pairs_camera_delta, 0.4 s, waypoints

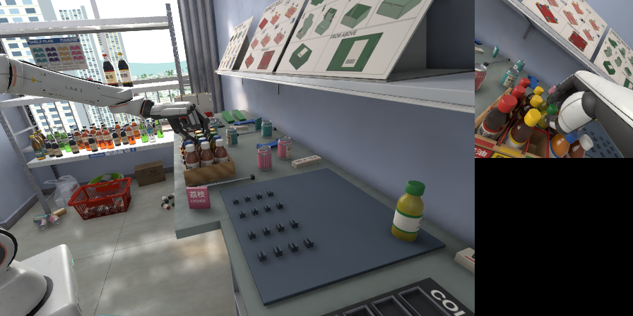R -145 -82 876, 51 74 44, 83 -55 -4, 21, tips 21 43 177, 34 85 179, 9 86 178, -14 61 79, -31 59 72. Base. Camera 1219, -8 -92 -39

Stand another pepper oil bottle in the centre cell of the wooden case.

position x=-1 y=-12 z=-5 rotation rx=-0.6 ry=+0.0 rz=+0.3 grip=+7 thumb thumb_x=+0 thumb_y=-4 thumb_z=+0 index index_x=+0 index_y=+4 index_z=+0 middle middle_x=+0 middle_y=+4 middle_z=+0 ring ring_x=+0 ring_y=+0 ring_z=+0 little little_x=+1 little_y=+0 little_z=+0 | base forward=+0 left=+0 turn_left=+0.0
